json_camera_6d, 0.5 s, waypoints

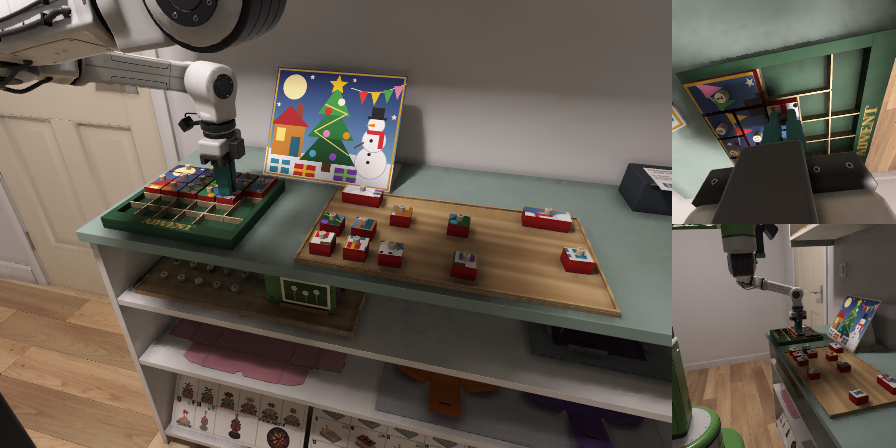R -238 -79 914, 0 85 53, -27 50 -82, 12. Base. Camera 467, 0 -85 -52
{"arm": {"position": [-0.238, -0.079, 0.914], "rotation": [0.963, 0.145, -0.227, -0.269, 0.505, -0.820], "gripper": 0.012}, "base": [0.000, 0.000, 0.000]}

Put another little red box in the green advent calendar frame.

{"arm": {"position": [-0.238, -0.080, 0.913], "rotation": [0.964, 0.144, -0.225, -0.267, 0.507, -0.820], "gripper": 0.027}, "base": [0.000, 0.000, 0.000]}
